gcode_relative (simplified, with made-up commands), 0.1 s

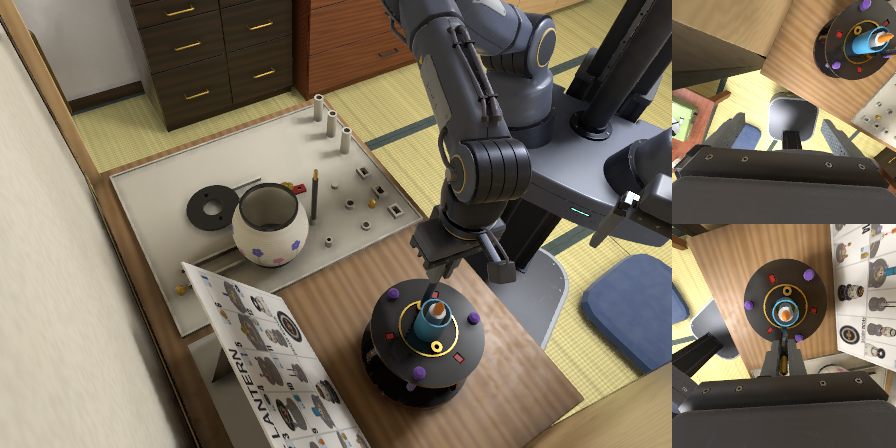R 550 -104 252, 0 0 -100, 83 -55 0, 11. L 430 118 339, 0 0 -100, 0 -100 0, 110. Base. Camera 954 -69 861, -51 -28 -81, -55 83 7

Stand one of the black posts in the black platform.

T1 G91 G1 X-0.1 Y-0.2 Z-4.9 A0.0 B0.0 C0.0 S0.4
